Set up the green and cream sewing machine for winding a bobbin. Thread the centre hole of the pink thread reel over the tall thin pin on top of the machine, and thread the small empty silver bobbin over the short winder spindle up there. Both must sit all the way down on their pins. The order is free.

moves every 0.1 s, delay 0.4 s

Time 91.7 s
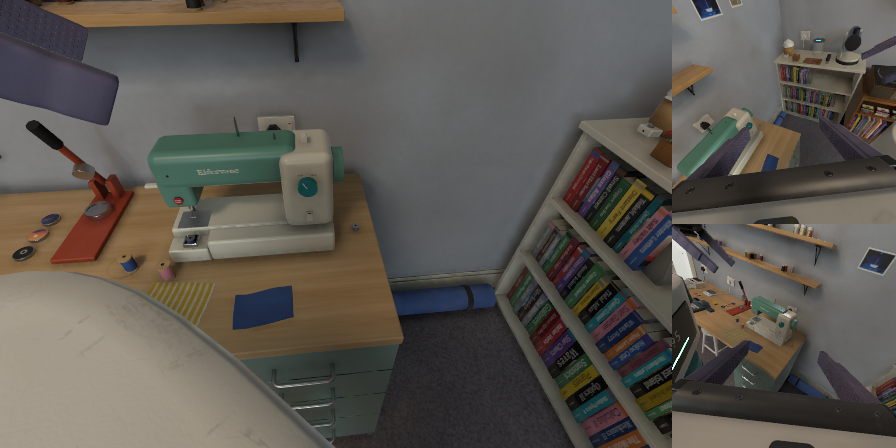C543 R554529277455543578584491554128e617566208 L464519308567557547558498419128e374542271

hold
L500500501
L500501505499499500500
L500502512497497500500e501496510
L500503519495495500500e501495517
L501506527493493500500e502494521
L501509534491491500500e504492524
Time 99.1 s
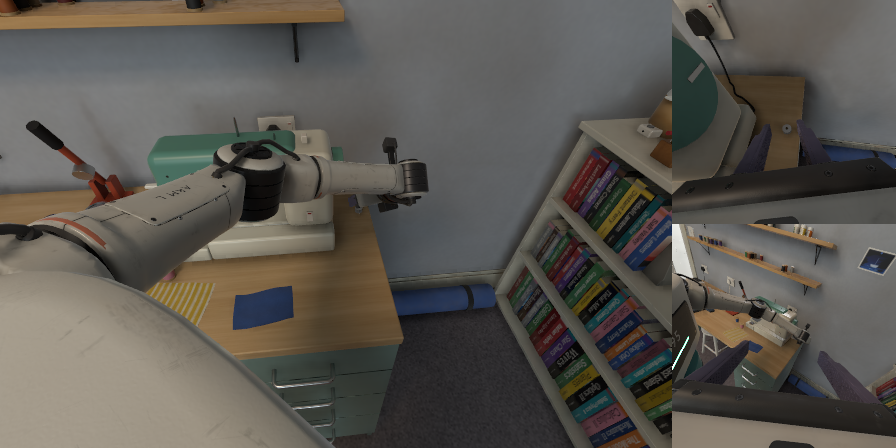C543 R554530277455544578584491554128e617566208 L517635420476570567594500534047e472563338

hold
hold
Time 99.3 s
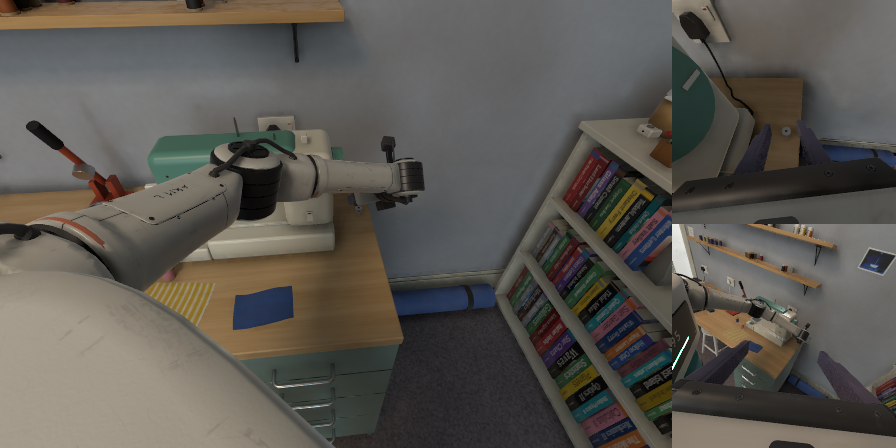C543 R554530277455544578584491554128e617566208 L517635420477570567594500533047e472563338

L500500500
hold
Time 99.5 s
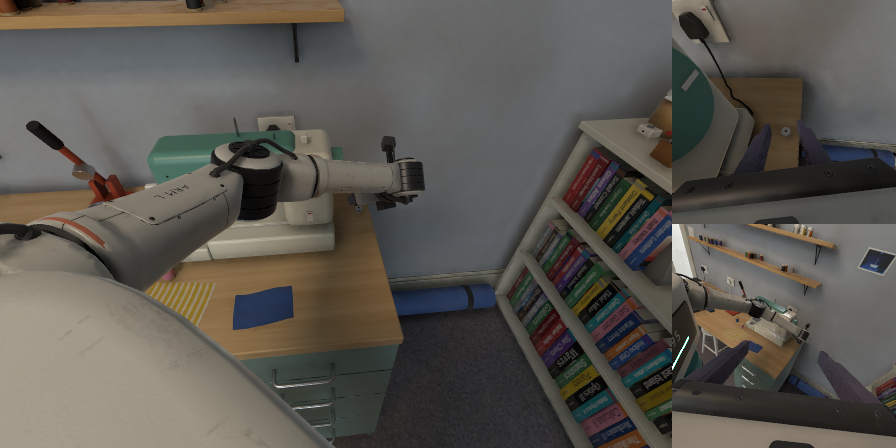C543 R554530277455544578584491554128e617566208 L518635420477570567594500533047e473563338

hold
L499506502500502500494
L499512505499503500491
L498515506499503500500
L499515506500504500500
L498513506
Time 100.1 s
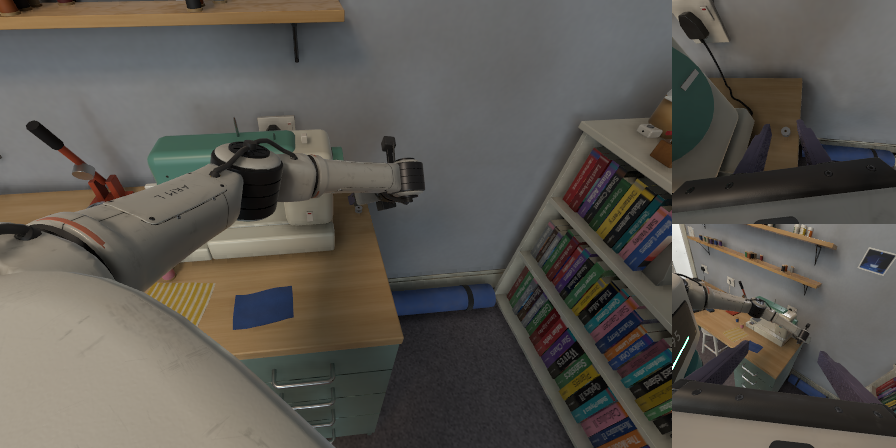C543 R554530277455543578584491554128e617566208 L518636421478570568595500532047e472564338

L499511505500502500500
L500508503
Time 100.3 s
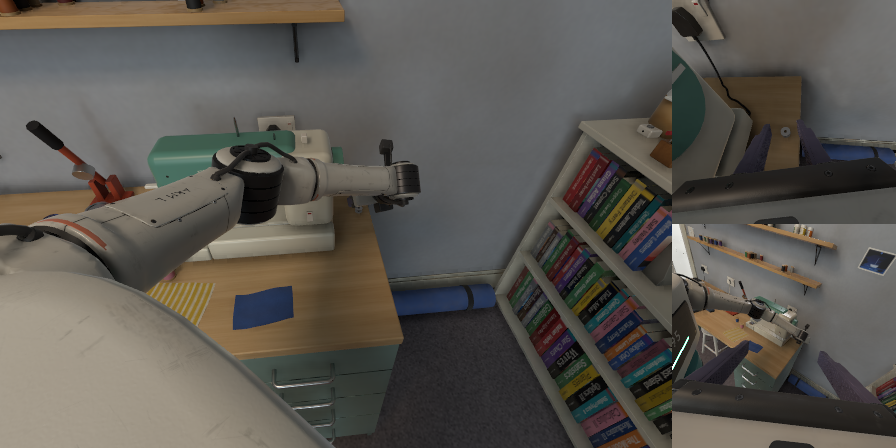C543 R554530277455544578584491554128e617566208 L517640422479571567596500529039e473565337

L499505501
L499503501
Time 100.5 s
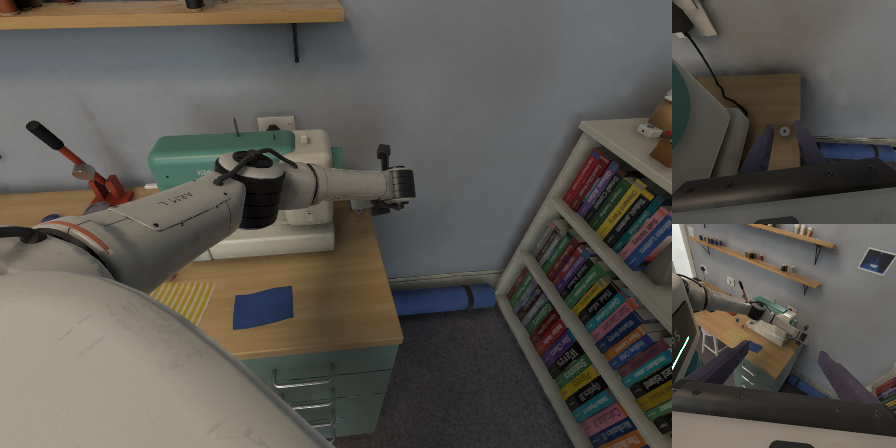C543 R554530277455544578584491554128e617566208 L517643424480571568596500527038e474567337

hold
hold
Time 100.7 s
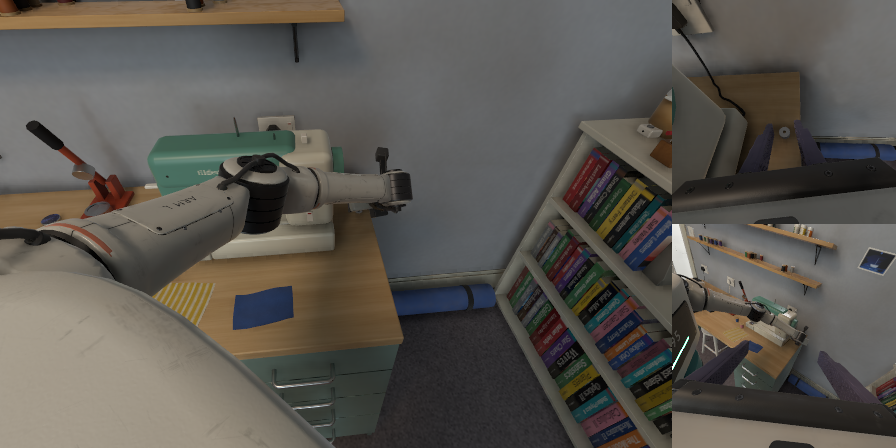C543 R554530277455544578584491554128e617566208 L517645424481571568596500526038e474568336

L501499500500500500462
L500499500
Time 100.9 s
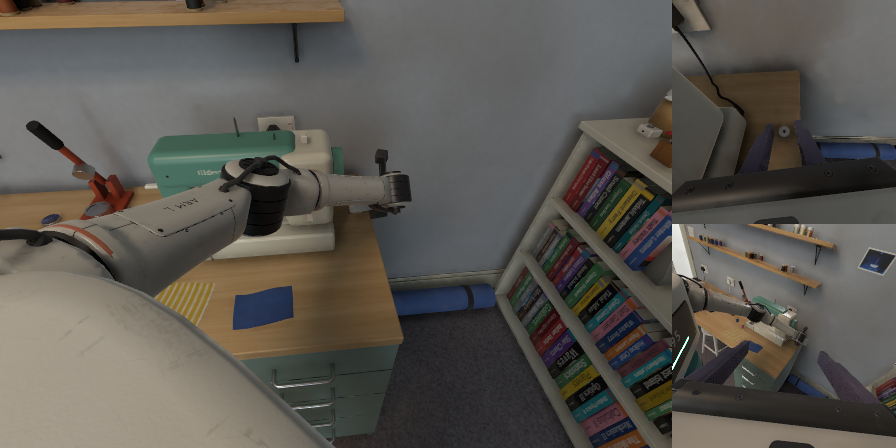C543 R554530277455544578584491554128e617566208 L516645425481571568596500526038e475568336

hold
hold
hold
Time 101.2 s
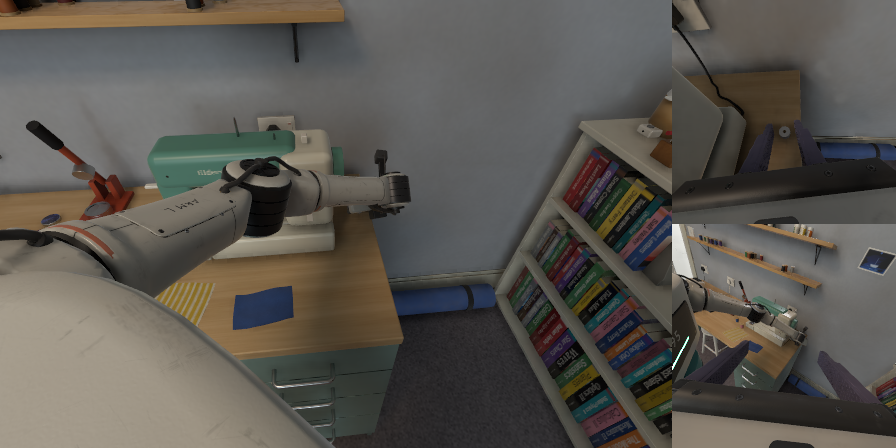C543 R554530277455544578584491554128e617566208 L516645424481571568597500526038e475568336

hold
hold
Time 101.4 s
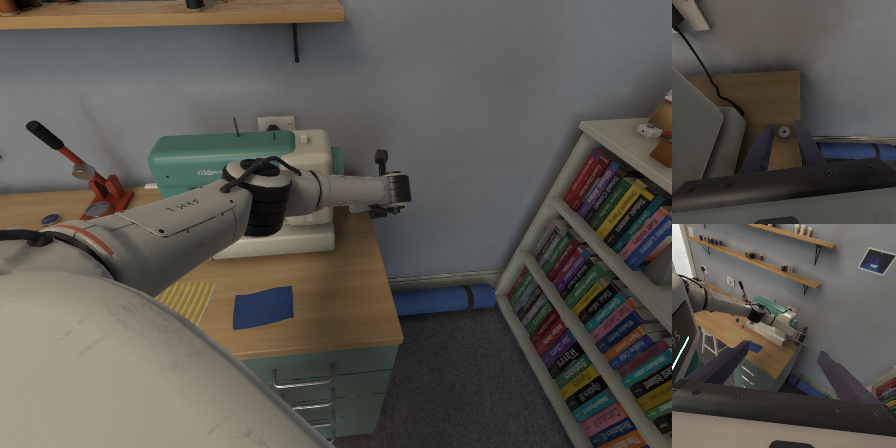C543 R554530277455544578584491554128e617566208 L516645424481571568597500526038e475568336

hold
L506493495
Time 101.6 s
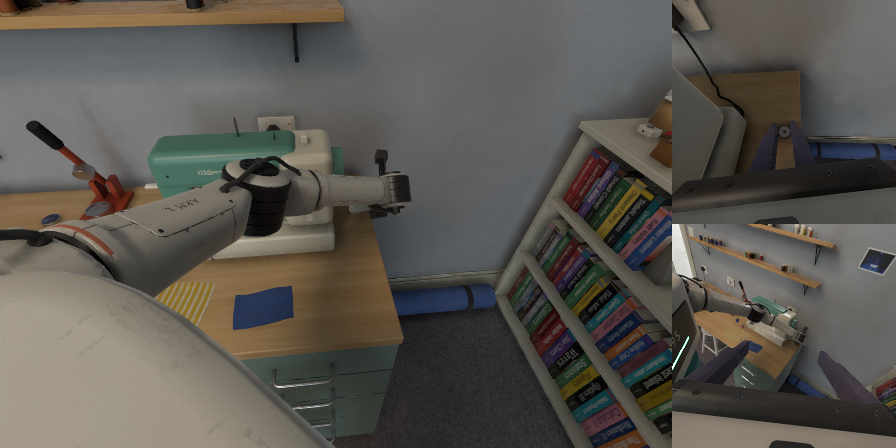C543 R554530277455544578584491554128e617566208 L516645424481571568597500526019e475568336

L513484489
L518473484500501500500
L521466479
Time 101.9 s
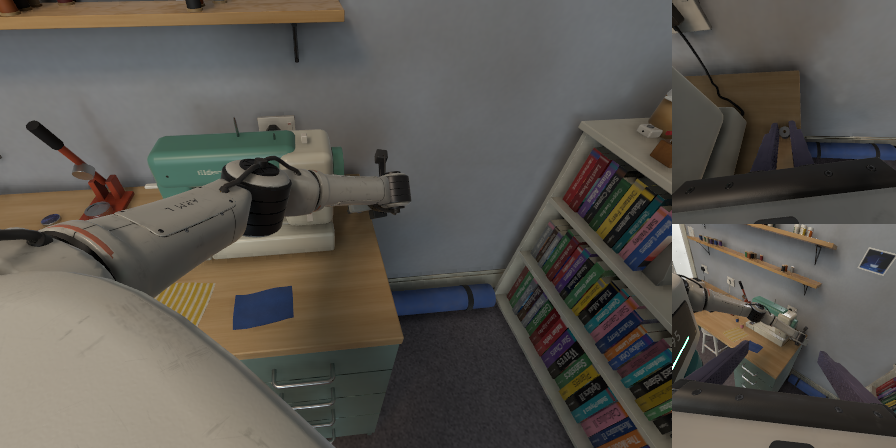C543 R554530277455544578584491554128e617566208 L516645424481571568597500526019e475568336

L515460477500502500500
L506458476500502500500
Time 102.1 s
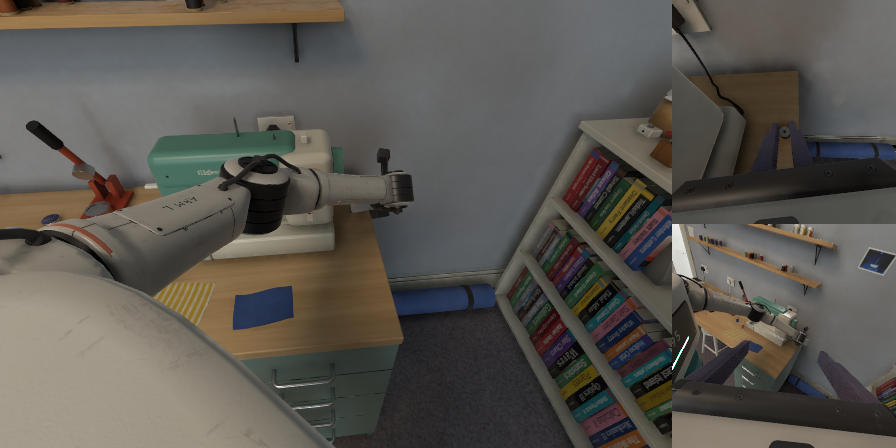C543 R554530277455544578584491554128e617566208 L519642422481571568597500526019e474566337

L497458476500502500500
L493458476499502501500
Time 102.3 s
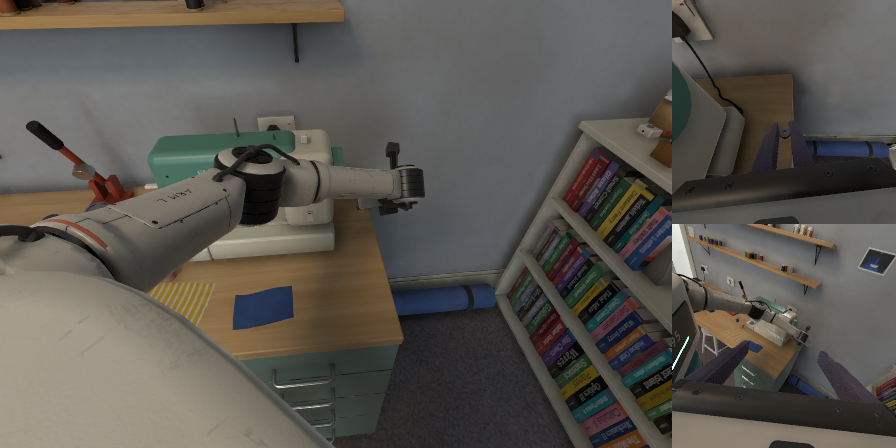C543 R554530277454544578584491554128e617567208 L524634418482571569597500525019e473563338

L491457477499502501500
L491457477499502500500e481477506
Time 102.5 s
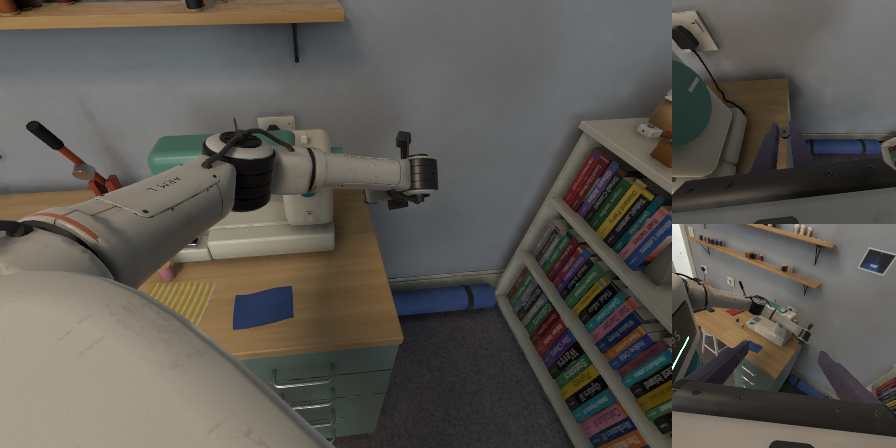C543 R554530277454543578584491554128e617567208 L526625412484570569597500523019e468558341

L491458477500502500500
L490458477500502501500
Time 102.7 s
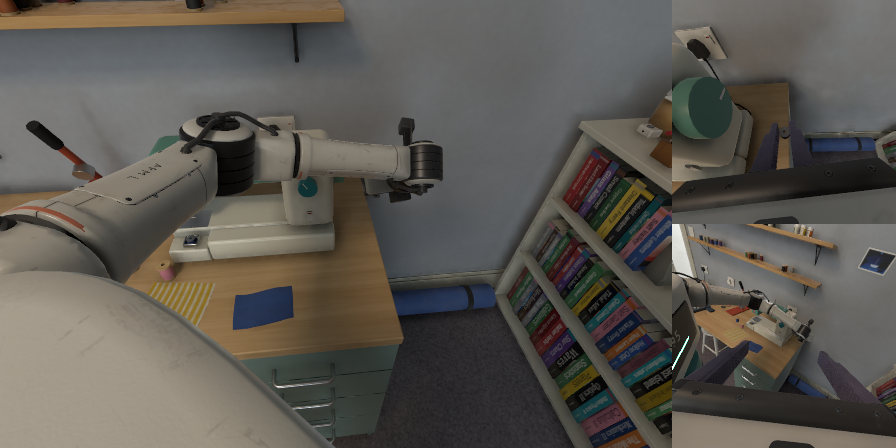C543 R554530277454543578583491554128e617567208 L524615407486570570598500521019e462554343

L486457479499502501500
L482458481499502501500
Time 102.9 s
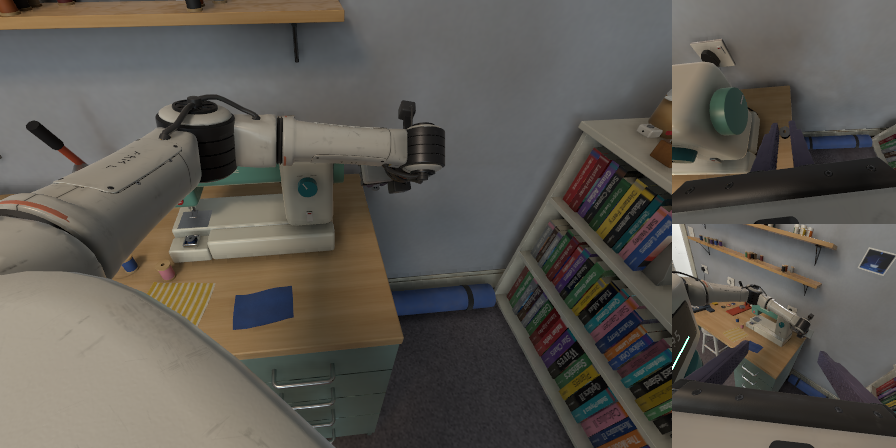C543 R554529277454543578584491554128e617566208 L522605402487571570598499519019e457549344

L476461485500502500500
L469464490500502500500
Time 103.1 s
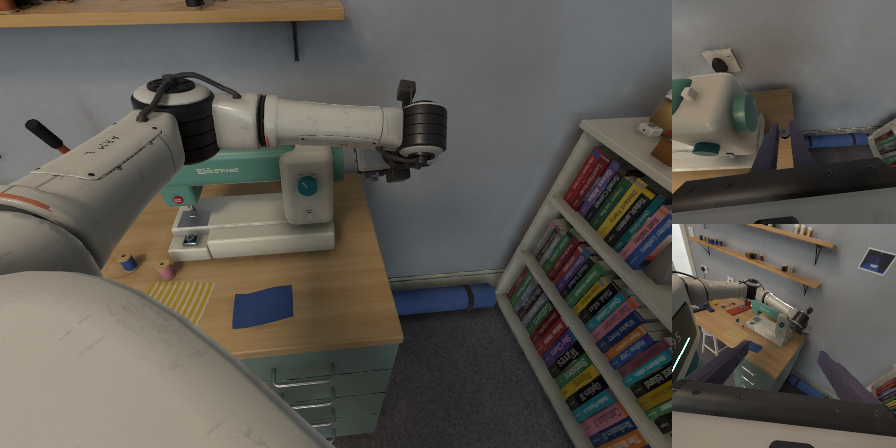C543 R554529277454543578584491554128e617566209 L520595396489570570599499517019e453544345

L462470497499502501500
L458477503499502501500
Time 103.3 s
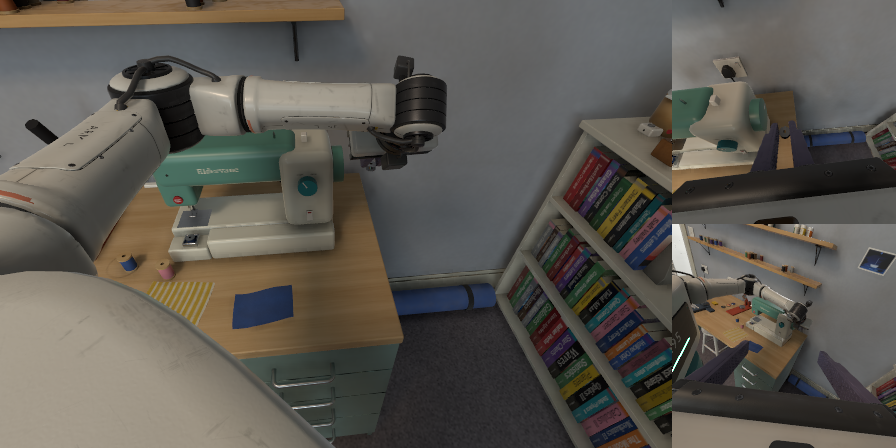C543 R554529277454543578583491554128e617566209 L516586392490570570599500515019e448541345

L458485508500502500500
L460491511500502500500
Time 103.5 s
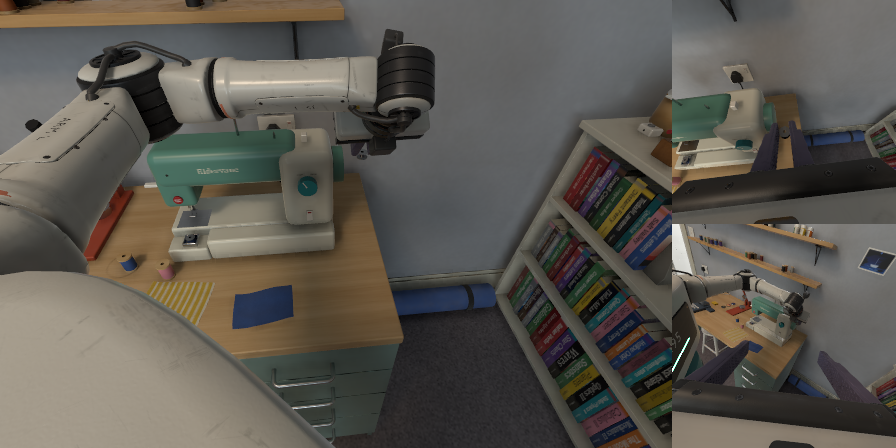C543 R554529277454543578583491554128e617566209 L510578390492570571599499513019e441538344

L465496512500503500500
L470498512
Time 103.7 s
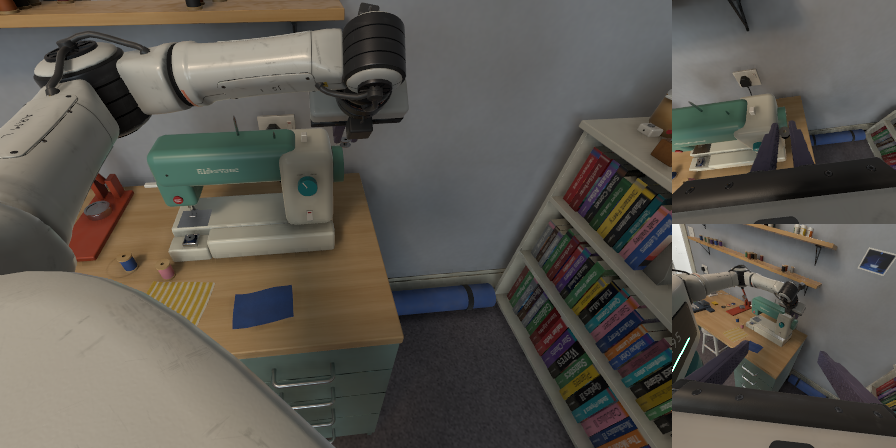C543 R554529277454543578583491554128e617566209 L501572390492570571599500511019e431536342

L475500511500502501500
L481501509
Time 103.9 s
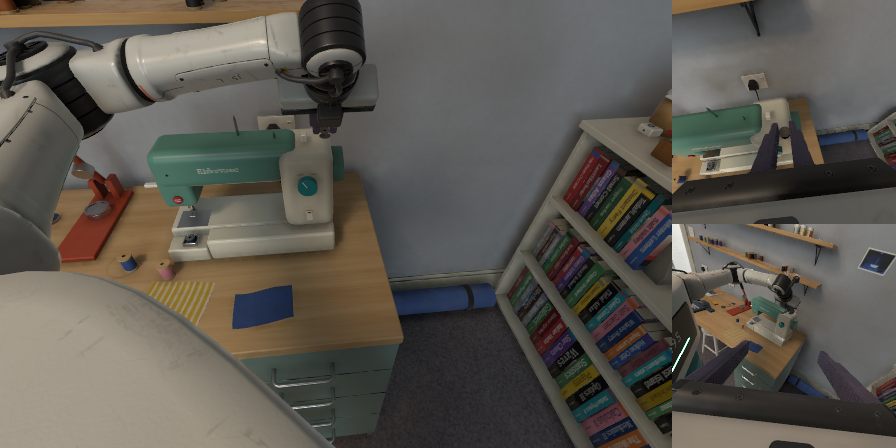C543 R554529277454543578583491554128e617566209 L492570392494570571600500509019e422537339

L486501506500501500500
L490501504
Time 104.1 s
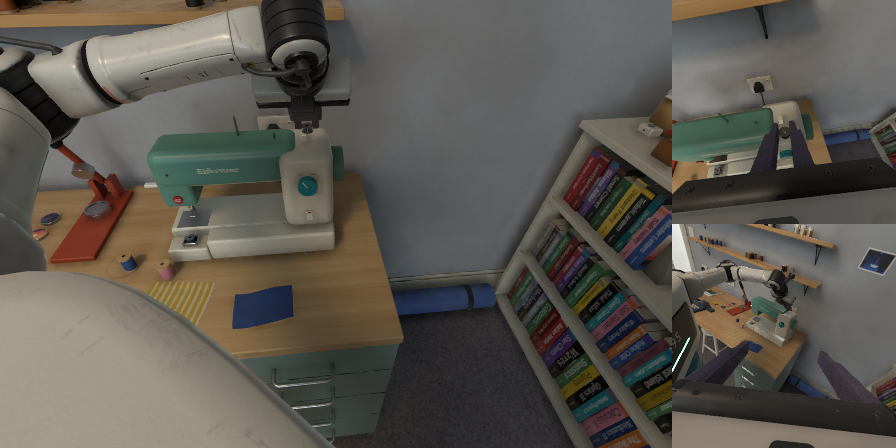C543 R554529277454543578584491554128e617566209 L485570395495570571600499507019e415537335

L495501502
hold
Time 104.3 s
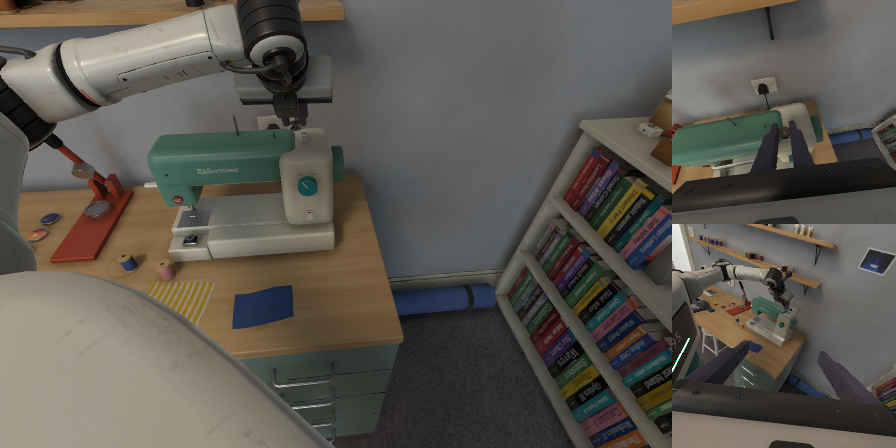C543 R554529277454543578584491554128e617566209 L480570397496570571600500506019e411538333

hold
hold
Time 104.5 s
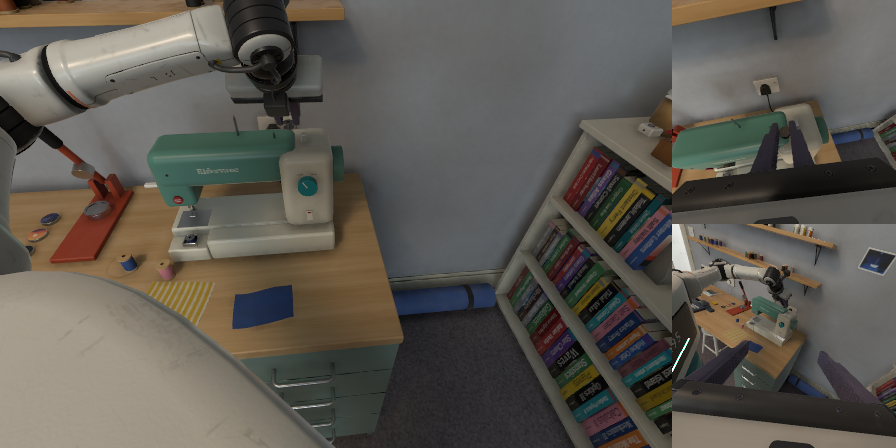C543 R554529277454544578584491554128e617566209 L478570398496570571600500505019e409538332

hold
hold
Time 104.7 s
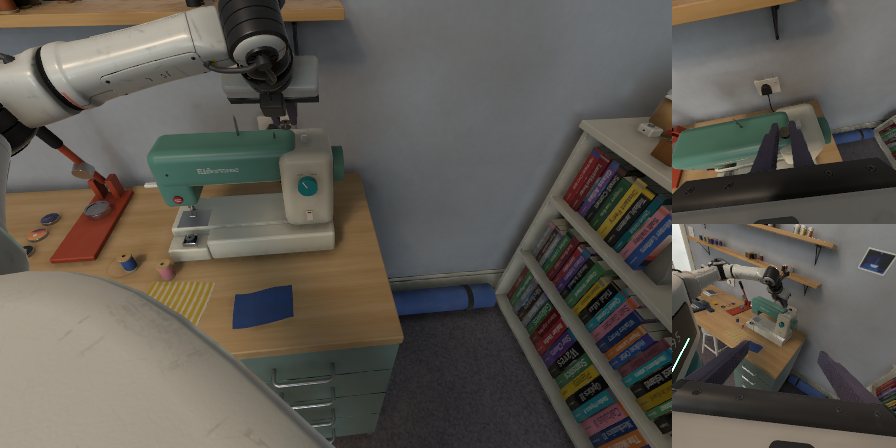C543 R554529277455544578584491554128e617566209 L478570398496570571600500505019e409538332

hold
L494502499
L489505497
L487507496
L488507496
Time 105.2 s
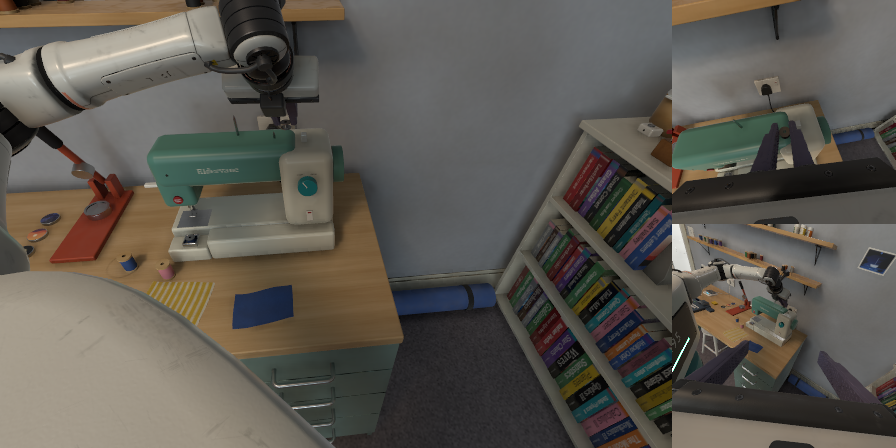C543 R554529277455544578584491554128e617566209 L478570398496570571600500505019e409538332

L490505496
L493503497
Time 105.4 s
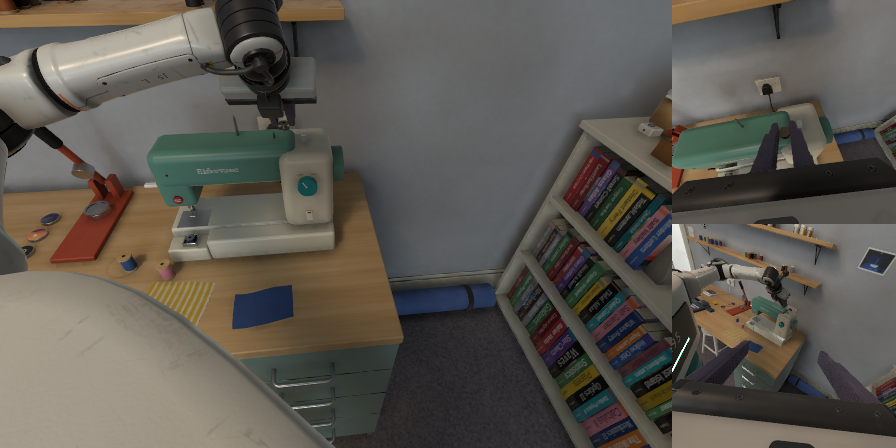C543 R554529277455544578584491554128e617566209 L475571397496570571600500505019e406538330

L497502499
hold
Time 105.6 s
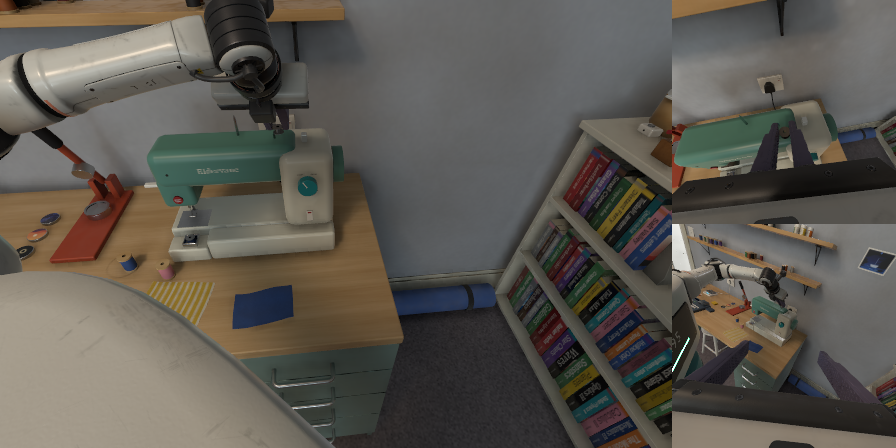C543 R554529277455544578584491554128e617566209 L473573397496570571600500505019e404539328

hold
hold
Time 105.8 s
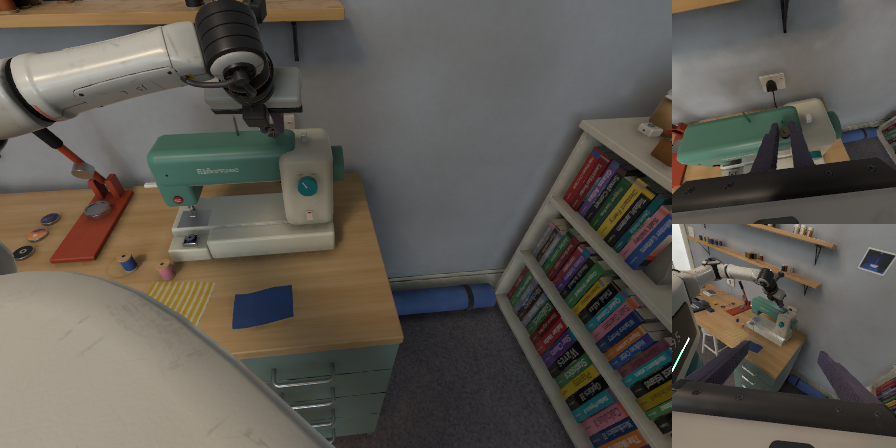C543 R554529277455544578584491554128e617566209 L471574396496570571600500505019e402539327

hold
hold
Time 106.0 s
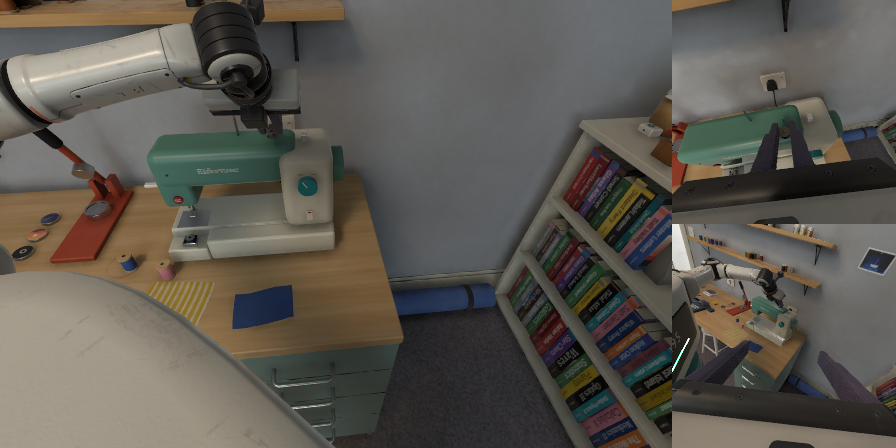C543 R554529277454544578584491554128e617566209 L471574396496570571600500505019e402539327

hold
L499497510
L498496519
L499499519
L499502515e502498501
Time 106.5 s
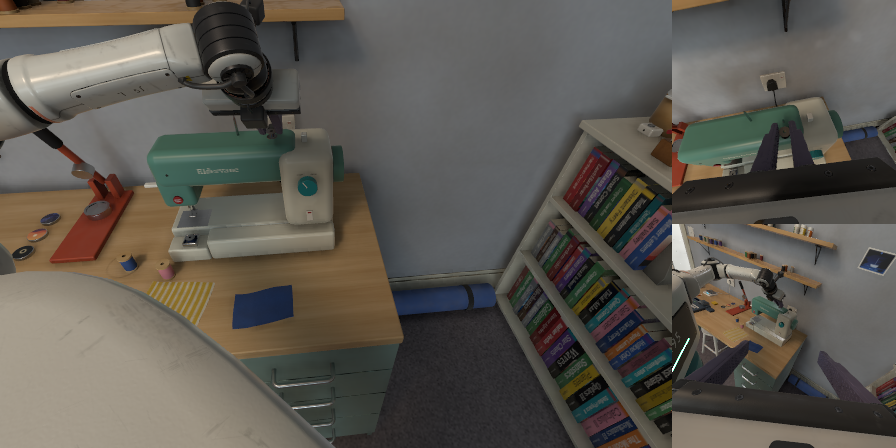C543 R554529277455544578584491554128e617566209 L471574396496570571600500505019e402539327

L499504510e501497500
L500505505
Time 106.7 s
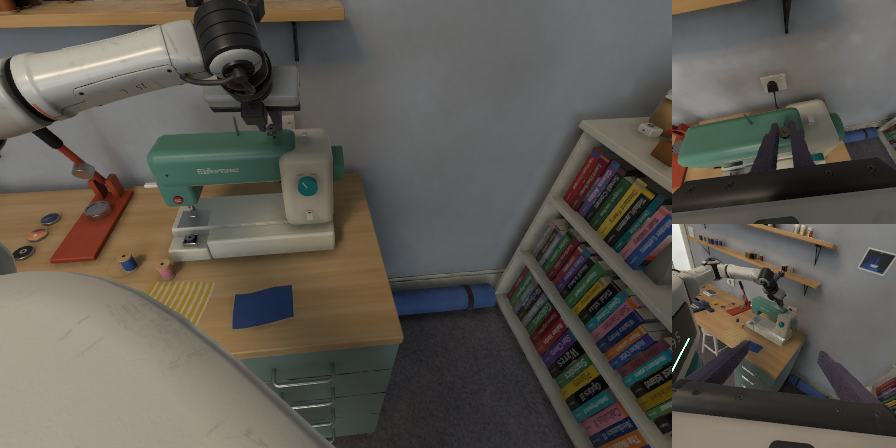C543 R554529277455543578584491554128e617566209 L470573400496571571600500505019e403539328

L500504502
hold
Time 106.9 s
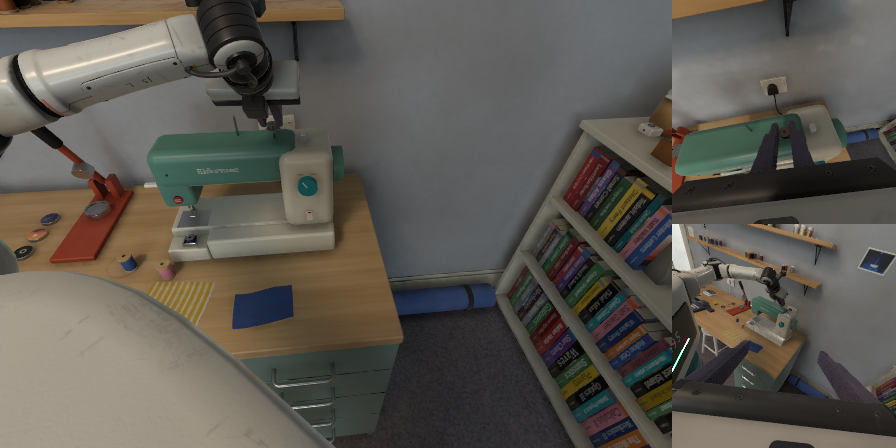C543 R554529277455544578584491554128e617566208 L470574404496571571600500505019e404539328

hold
hold
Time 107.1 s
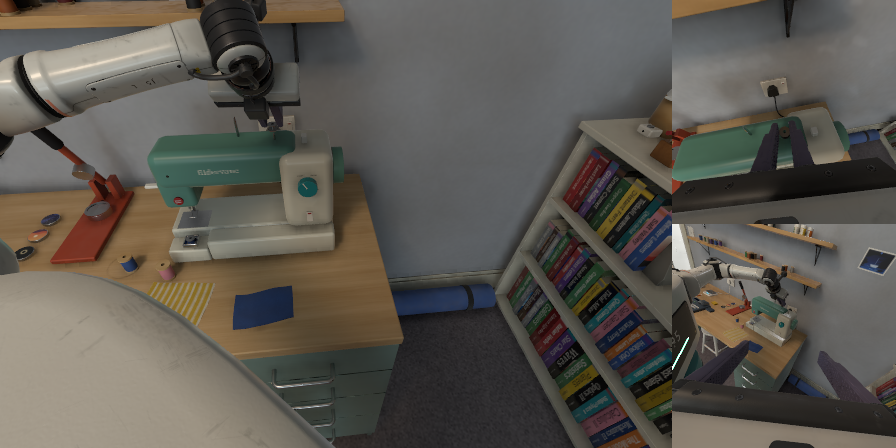C543 R554529277455543578584491554128e617566208 L470575405496570571600500505019e404539328

hold
hold
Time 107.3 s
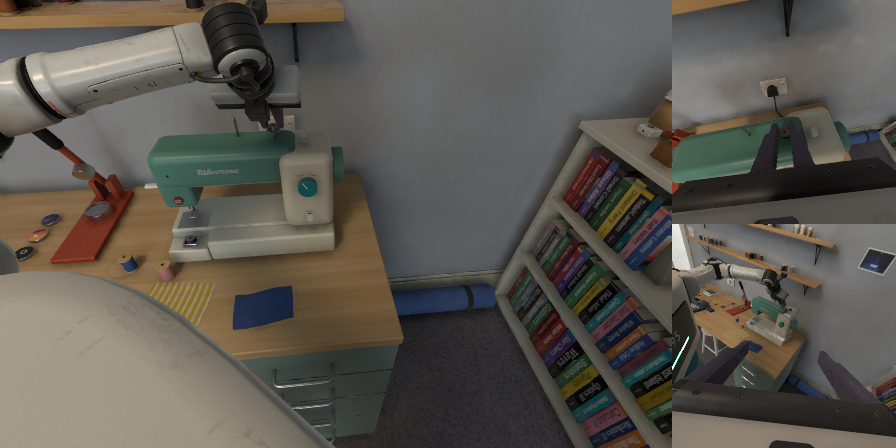C543 R554529277455544578584491554128e617566208 L470575405496570571600500505019e404539328

hold
L500501500
L500503500
L500504500
L500504500
L500505500
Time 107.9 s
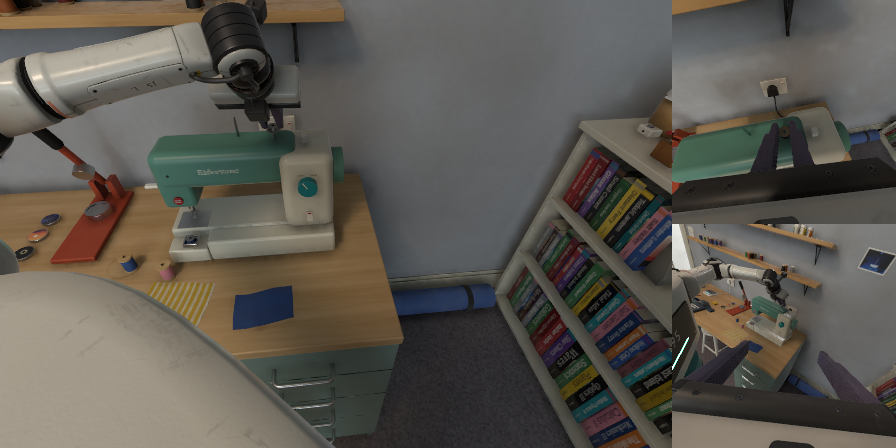C543 R554529277455544578584491554128e617566208 L470576405496570571600500505019e404539328

L500505500
L500504500
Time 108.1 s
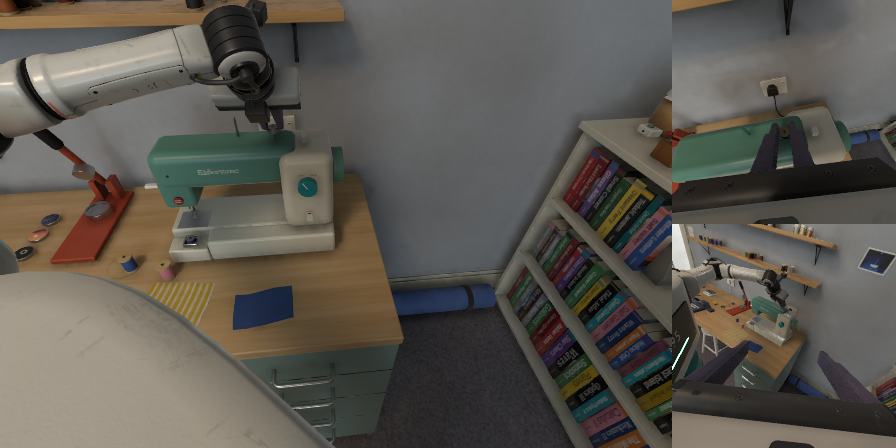C543 R554529277455544578584491554128e617566208 L470577405496570571600500505019e404539328

L500504500
L500505500
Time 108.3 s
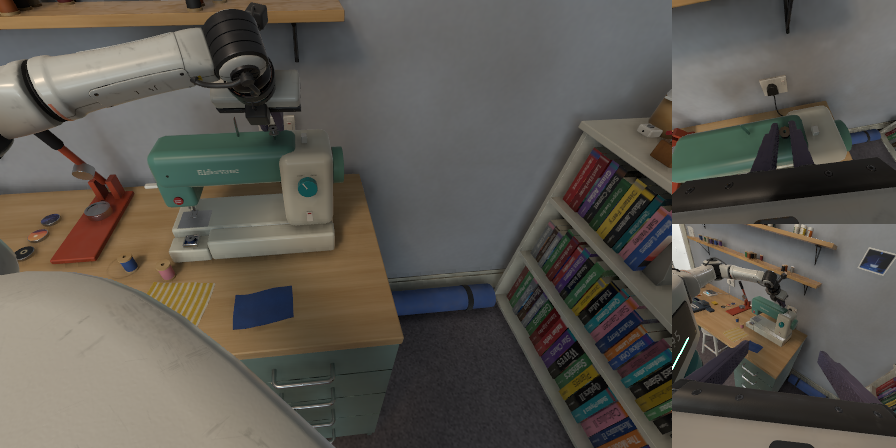C543 R554529277455544578584491554128e617566208 L470578405496570571600500505019e404539328

L500505500
L500504500
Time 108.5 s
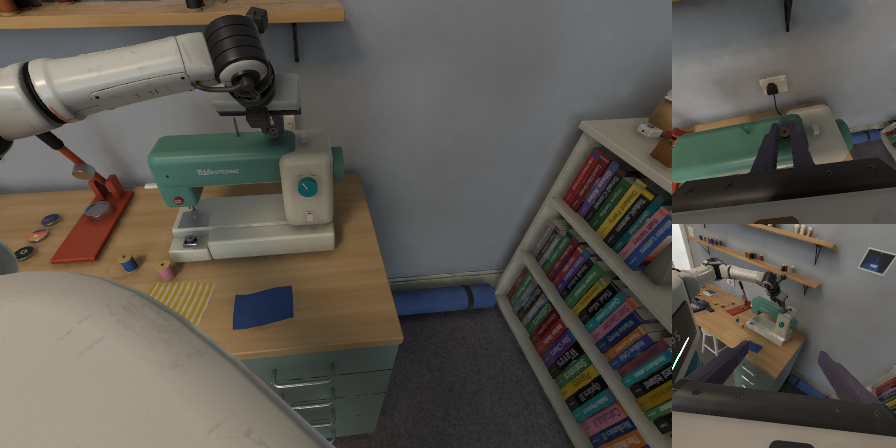C543 R554529277455544578584491554128e617566208 L470579405496570571600500505019e403539328

hold
hold
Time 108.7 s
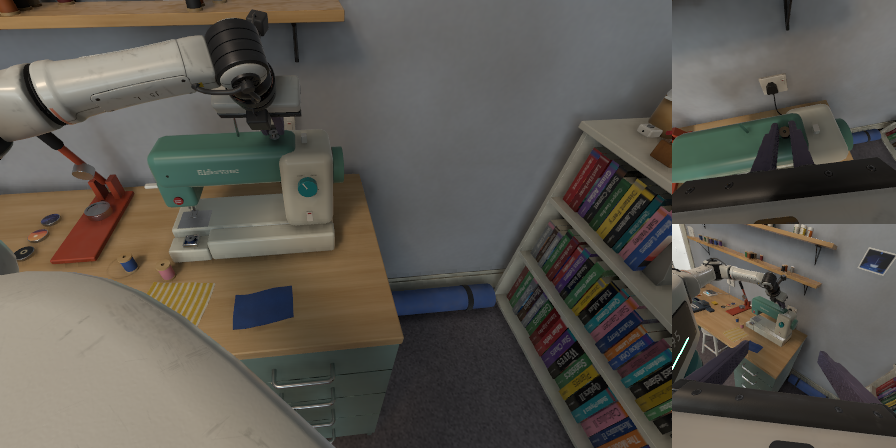C543 R554529277455544578584491554128e617566208 L470580405496570571600500505019e403540328

L500502500499500500520
hold
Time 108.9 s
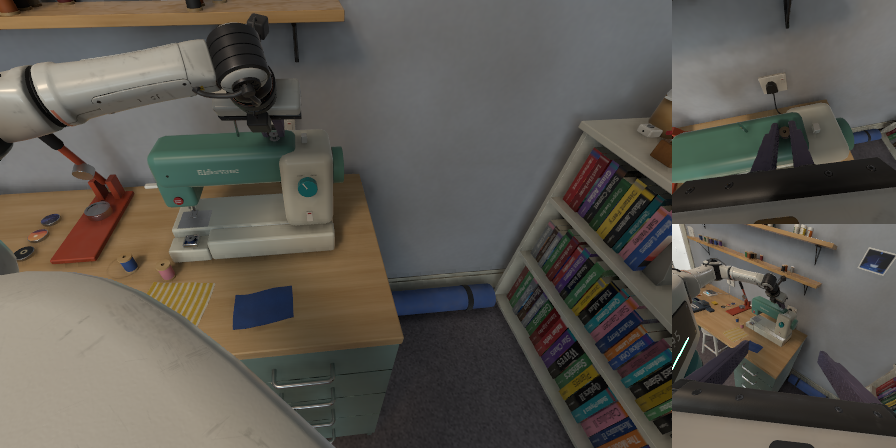C543 R554529277455543578584491554128e617566208 L470580405496570571600500505019e403540328

hold
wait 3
L501498499
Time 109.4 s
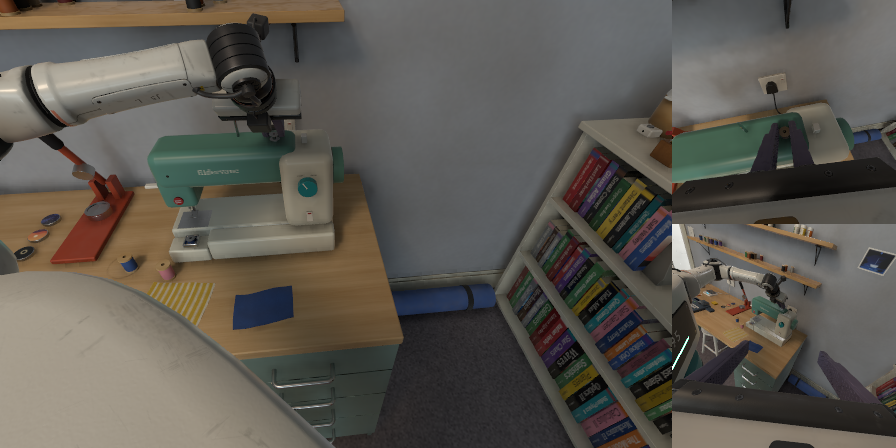C543 R554529277455543578584491554128e617566208 L470580405496570571600500505019e403540328

L500491493
L497484485
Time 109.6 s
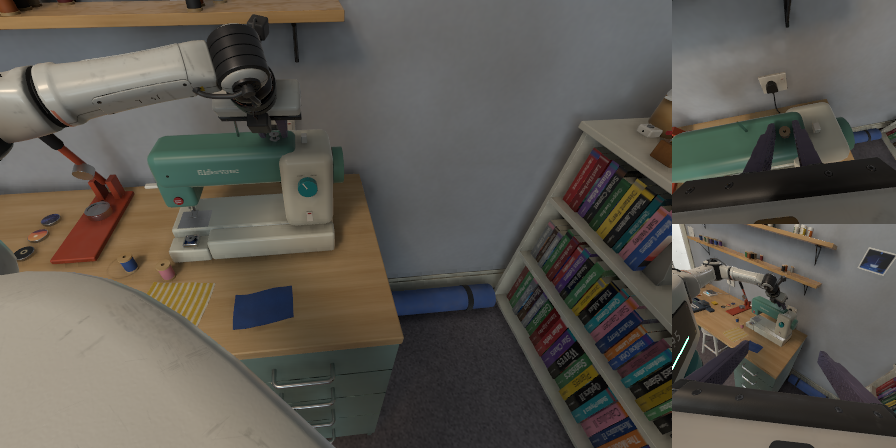C543 R554529277455544578584491554128e617566208 L470581405496571571600500505039e403540328

L487481475500501500500
L475483468499503500500
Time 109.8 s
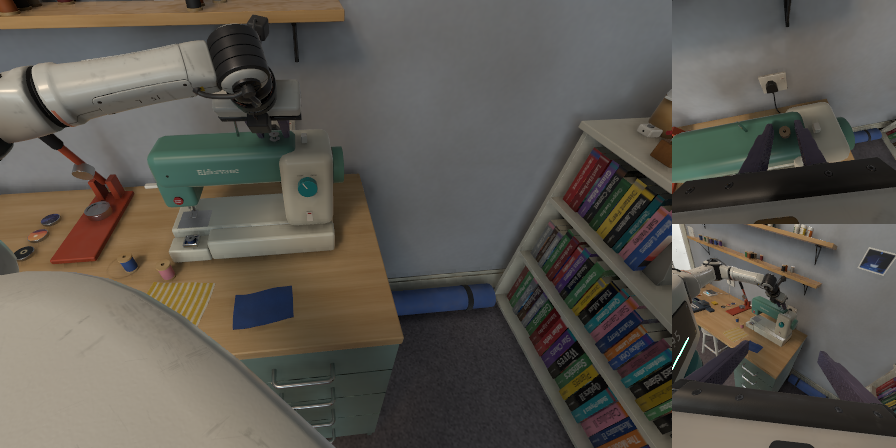C543 R554529277455544578584491554128e617566208 L470581405496571571600500505039e404540328

L464493469498504500500
L458503472498504500503
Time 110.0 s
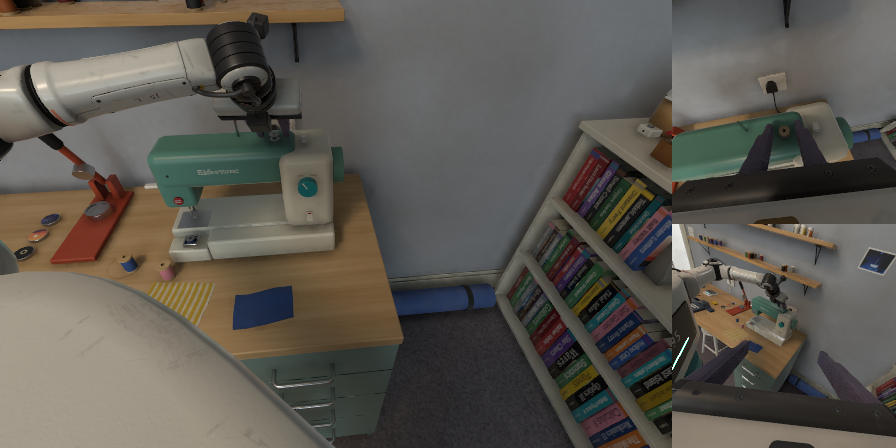C543 R554529277455544578584491554128e617566208 L470578403496571571600500505039e402539327

L456508474498504500500e464506448
Re500500501 L456511474498504501508e470509444
